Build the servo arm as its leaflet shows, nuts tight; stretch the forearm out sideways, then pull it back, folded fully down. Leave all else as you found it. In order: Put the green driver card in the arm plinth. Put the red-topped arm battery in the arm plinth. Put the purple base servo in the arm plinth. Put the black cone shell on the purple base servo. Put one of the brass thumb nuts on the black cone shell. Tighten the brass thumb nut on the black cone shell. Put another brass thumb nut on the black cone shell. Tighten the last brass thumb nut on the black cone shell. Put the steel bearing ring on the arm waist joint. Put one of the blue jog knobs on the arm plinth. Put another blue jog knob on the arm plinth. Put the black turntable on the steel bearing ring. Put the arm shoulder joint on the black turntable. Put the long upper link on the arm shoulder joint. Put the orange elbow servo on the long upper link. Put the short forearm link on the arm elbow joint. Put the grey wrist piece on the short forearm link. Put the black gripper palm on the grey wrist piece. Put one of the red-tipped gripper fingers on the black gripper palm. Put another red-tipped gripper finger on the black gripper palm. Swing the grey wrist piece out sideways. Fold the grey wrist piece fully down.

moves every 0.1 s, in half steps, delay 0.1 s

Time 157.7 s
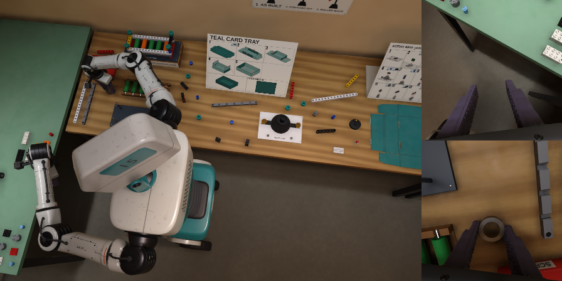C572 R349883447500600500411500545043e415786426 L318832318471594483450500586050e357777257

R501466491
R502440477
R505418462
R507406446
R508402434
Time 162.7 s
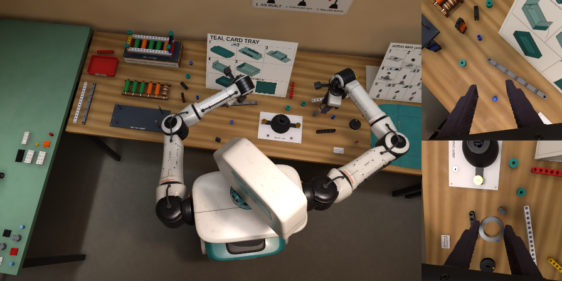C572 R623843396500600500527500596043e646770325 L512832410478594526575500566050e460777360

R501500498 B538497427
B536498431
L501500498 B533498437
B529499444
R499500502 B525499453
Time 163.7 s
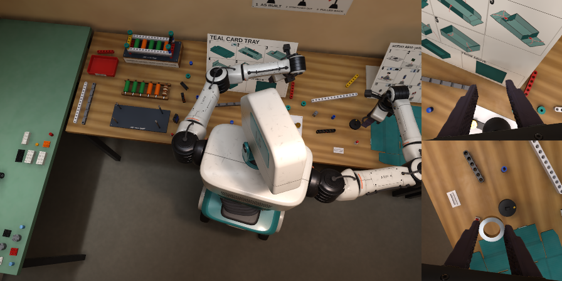C572 R661844380500600500558500581043e659770305 L562832430488594532593500536050e496777400

hold
hold
hold
R482502502500494500500 L484504498498500499500
R459504505501486498500 L462508497494500498500
R427508512501476496500 L435514495488500496500
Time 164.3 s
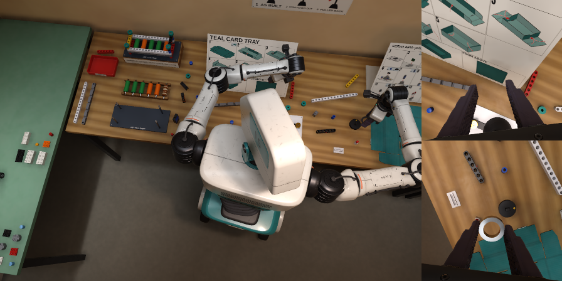C572 R658844380501600500555499583043e659770305 L559832430489594531593499536050e491778401

R401512515501468496500 L413520494485500494500
R385514516501464496500 L399524493483500493500
R381512515501462496500 L393524492480500493500
R379512517499462494500 L393524492479500495500
R379514517499462494500e474514570 L394524493480500493500
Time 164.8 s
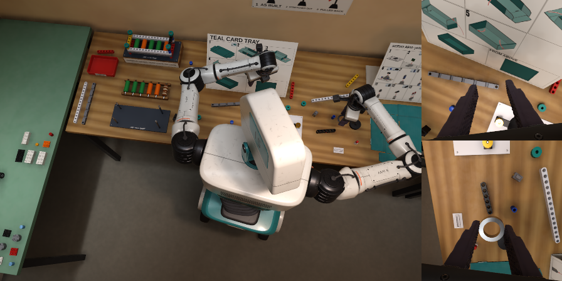C572 R629847384506600502525496597043e656775317 L533838428495599516593499536050e461785403

R379516517499460494500e467512577 L397522492482500494500
R379514517499460494500e456518582 L404520493484500495500
R379514517499462494500e446518585 L427516495486500495500
R379516517499462494500e439514584 L455510497490500497500
R384516517499462494500 L478504499
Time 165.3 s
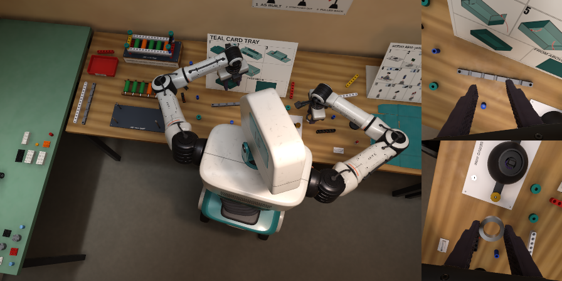C572 R595852389511599504488497599043e643779341 L509843427500600501593499536050e439787397

R393522514498466496500
R420536509498474496500
R451546506500484497500
R478544504500492500500
R492532501
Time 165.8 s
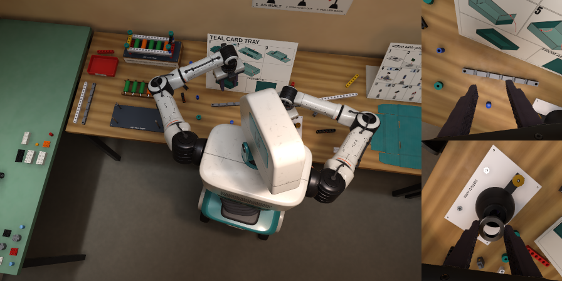C572 R573861393515599505464501593043e628785353 L507843427500600500593500536050e439787397

R500516500
hold
R500500500
hold
hold
R499504502
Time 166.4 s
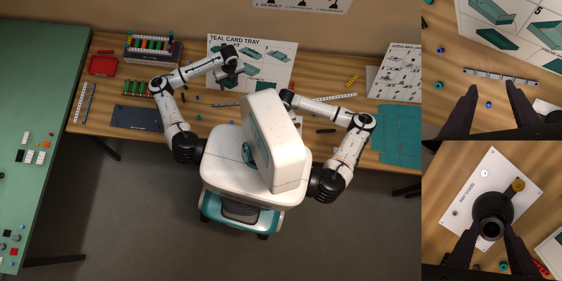C572 R573864393514599505463500593043e628786353 L507843427500600500593500536050e439787397

R497510500
R497510500
R500508500
R498506499
R497504498
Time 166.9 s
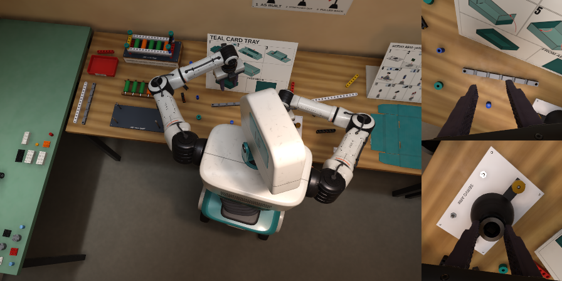C572 R572867393514599505463500593043e627787353 L507843427500600500593500536050e439787397

R496504499500500503500
R498504499498500506500
R498506499495500511500
R500506500494500515500
R500506500494500515500
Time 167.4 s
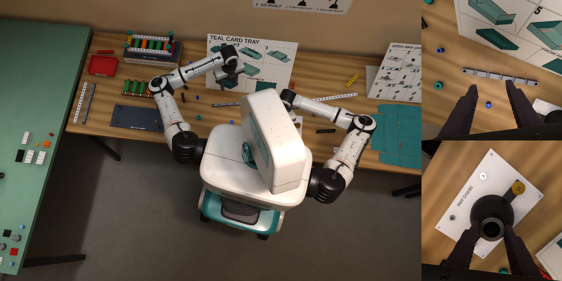C572 R572868393508600503463500593043e629788351 L507843427500600500593500536050e439787397

R502506501495500514500
hold
hold
hold
R500500500
R500500500500500500512
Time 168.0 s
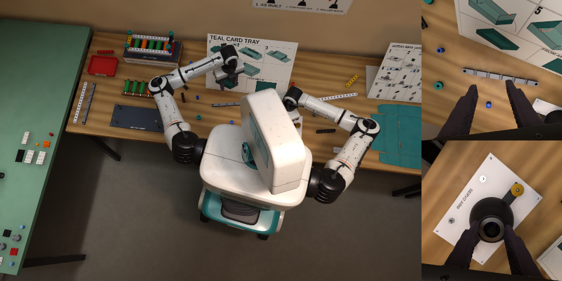C572 R572868393500600500463500593043e632789349 L507843427500600500593500536050e439787397

hold
hold
hold
hold
hold
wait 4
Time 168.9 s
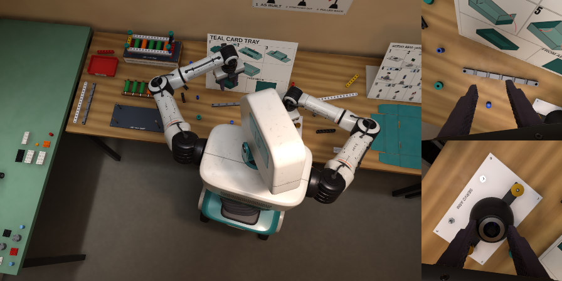C572 R572868393500600500463500593055e632789349 L507843427500600500593500536050e439787397

R500498500 L500502497500500500484
R500486500 L501512488500502500500
R503472500 L503526475500506500500
R517460500 L506548455500514500500
R537456497 L509566440500520500500
R565470492 L512574429500522500500
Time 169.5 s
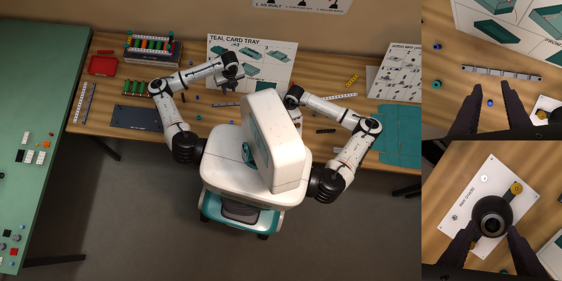C572 R575861393500600501463500593055e635785347 L508852419500600500596500529034e437792394

R592486492 L511576424500522500500
R606496490 L511574427500522500500
R611498489e554476435 L509568433500520500500
R613500488 L507552449498516499500
R613500490 L506534467498510499500
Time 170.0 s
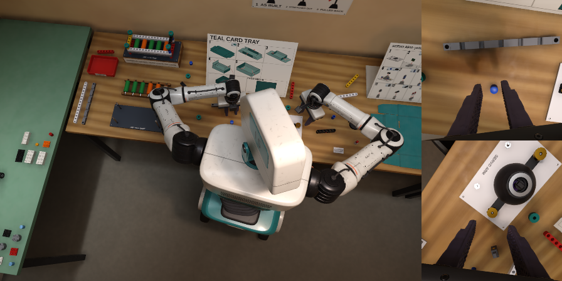C572 R599858390500600501463500593055e647780334 L510870401499600500599501511034e437800390

R613502490 L502516487
R613502490 L499504494
R609500490500500500500
R599500490
R575500492
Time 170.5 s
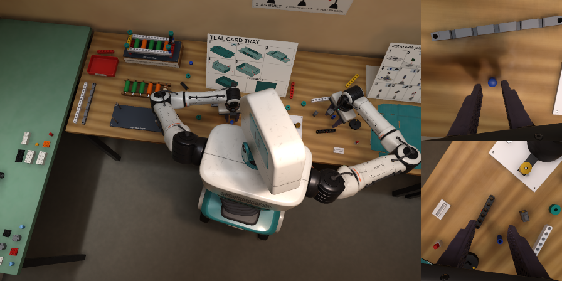C572 R630858387500600500463500593055e656777317 L511874397500600500600500506034e437802389

R548500495
R523500499
hold
hold
hold
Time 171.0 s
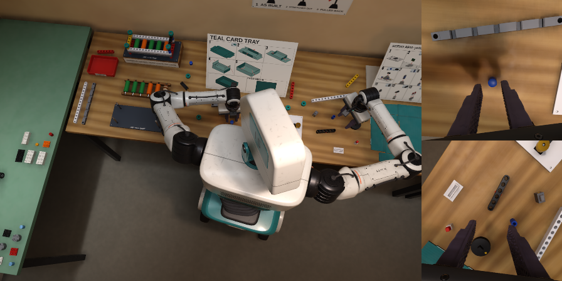C572 R642858386500600500463500593055e657776313 L511874397500600500600500506034e437802389

hold
L502512501
L502524501
L500536500503502500500
L502540501
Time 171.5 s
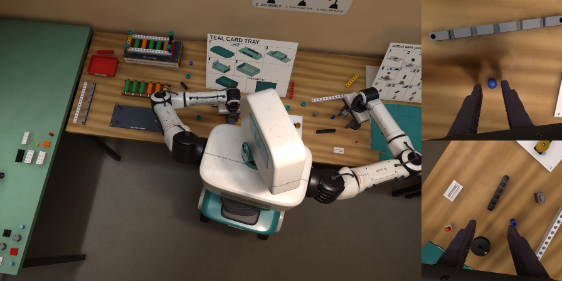C572 R642858386500600500463500593055e657776313 L511877397500600499600500506034e437803388

L503532500
L501518498500500500474
L500508500
hold
hold
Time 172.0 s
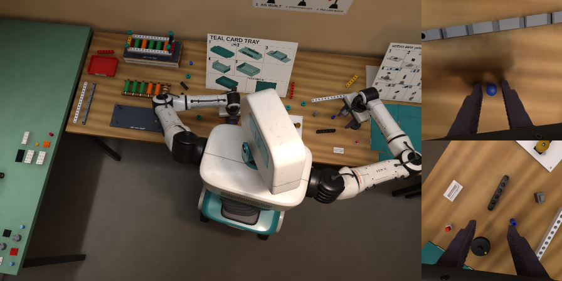C572 R642858386500600500463500593055e657776313 L511884397500600501600500505025e438805387

hold
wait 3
L500486500
L500470500
L503452500
L514438495500502500500
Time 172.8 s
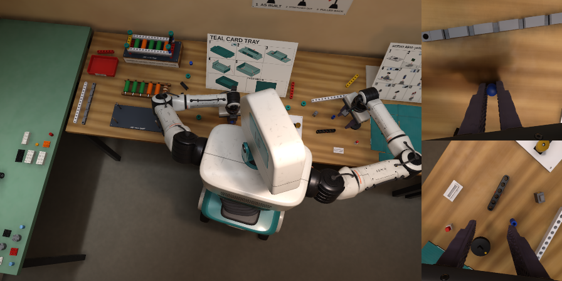C572 R642858386500600500463500593055e657776313 L511881397500600501600500505017e437804388

L535444486500504500500e528484523
L559462476500508500500
L581480467499512502500
L597492461497512500500
L604496459500512500500
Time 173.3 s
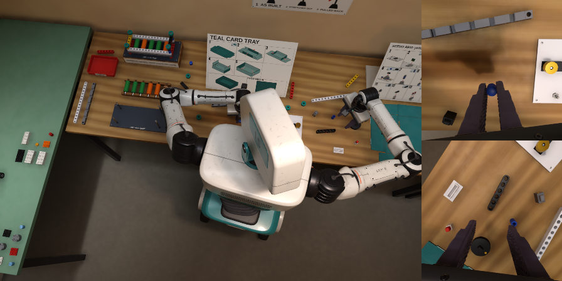C572 R642858386500600500463500593055e657775314 L527869390500600500600500498017e455804394

L602498458501514498500
L598502460501514498500
L589508466501512498500
L565524475500508497500
L536540484500504497500
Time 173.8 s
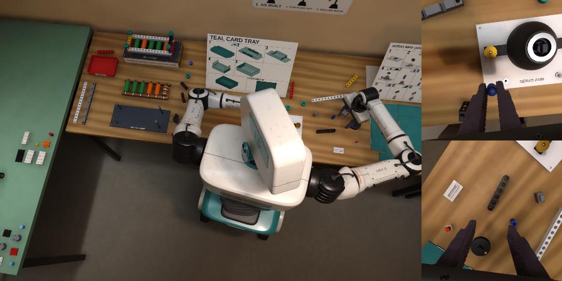C572 R642858386500600500463500593055e657775314 L551869380499600501599501487017e478806393

L515540493
L504530498
L500516500
hold
hold
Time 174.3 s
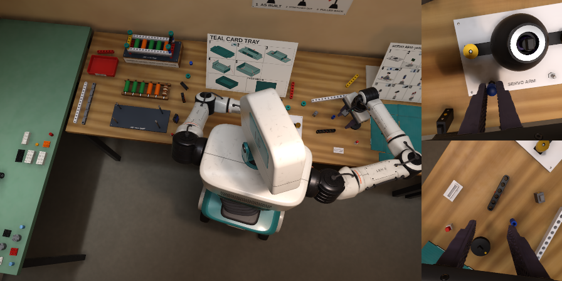C572 R642858386500600500463500593055e657775314 L556878378500600501599500485017e481809390

hold
L500504500
L500508500
L500510500
L500512500
L500514500
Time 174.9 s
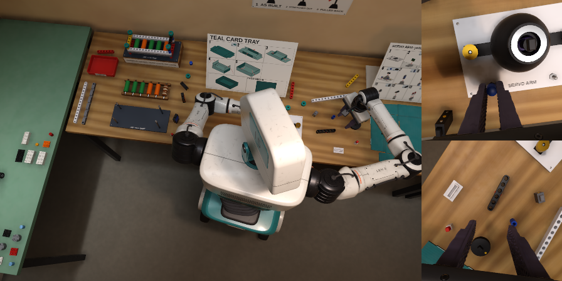C572 R642858386500600500463500593055e657775313 L556879378500600501599500485017e481810389

L500514500
L497514500
L497514500
L494518501
L492522501
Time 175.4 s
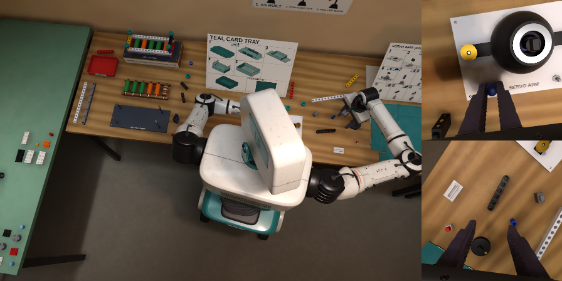C572 R642858386500600501463500593055e657775313 L556882378501600501599499485017e481810389

hold
hold
L494510501
L499500502502500501511
L500498500
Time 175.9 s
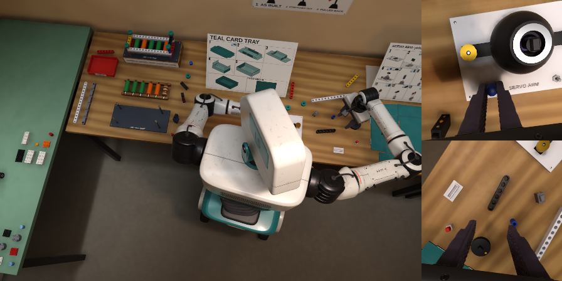C572 R642859386500600500463500593055e657775313 L556882378501600501599499485017e481811389

hold
hold
hold
hold
L499498502500500500506
L500486500
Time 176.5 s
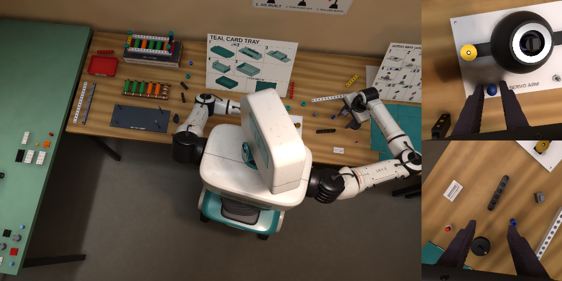C572 R642858386500600500463500593055e657775313 L556882378501600501599499485028e481810389

L500470500
L495450504
L486438509
L464450526503498500500
L438472544504496501500
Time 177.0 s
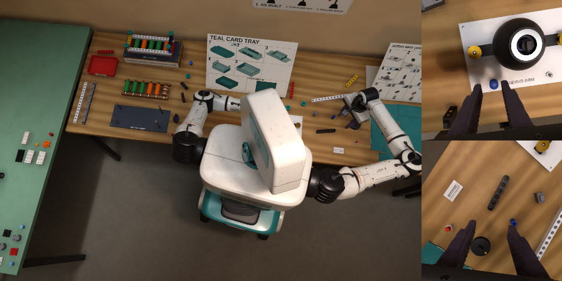C572 R642858386500600500463500593055e657775313 L555871379501600502599499485034e480807392

R500500500 L418490559507496500500
L406502565509496501500
L402506570510494503500
L401508572509494501500
L400508571509494501500
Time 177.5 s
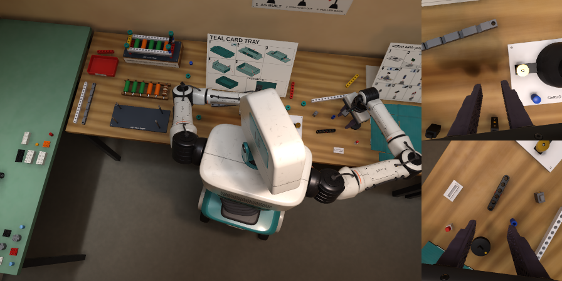C572 R642858386500600500463500593055e657775313 L532868396501600509599500489034e457802395

L401506569509494501500
L402506570509494501500
L402508570510494500500
L401508569510494500500
L401506569509494501500
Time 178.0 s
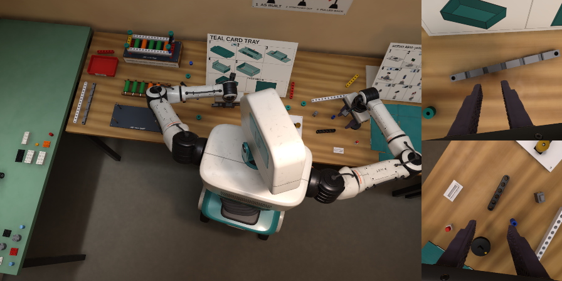C572 R642858386500600500463500593055e657775313 L505870416500598518600501495034e431794390

L401506572510494500500
L401506572510494500500
L401506569512494501500
L406506573510494500500
L419504582508496499500
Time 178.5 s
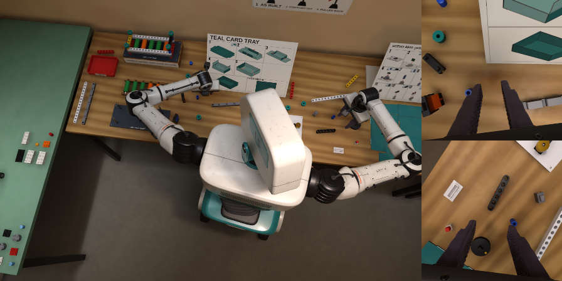C572 R642858386500600500463500593055e657775313 L477872436499596527600501501034e415787381

L434502591507496500500
L455502603506496502500
L471502612504498501500
L480502614506498499500
L484500604
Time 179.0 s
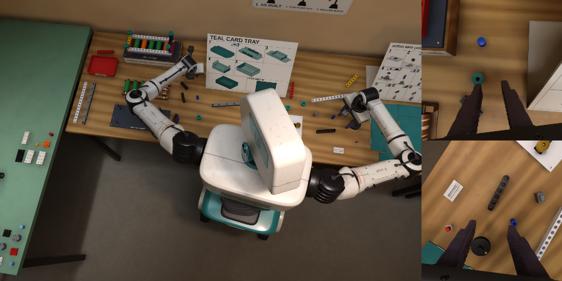C572 R642858386500600500463500593055e657775313 L461873463498595532600500504034e419787384

L488498578504498501500
L494500550
L498500523
L501500508
hold
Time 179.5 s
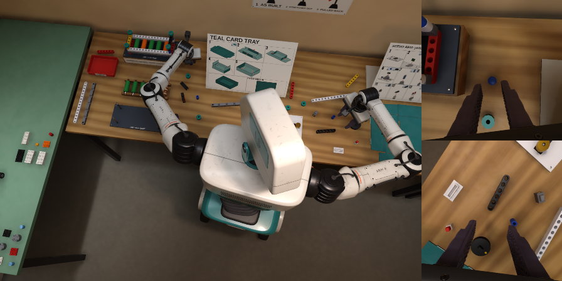C572 R642858386500600500463500593055e657775313 L458873481498594534600500506034e430789392

hold
L502508501
L499516504
L501528508
L502536511
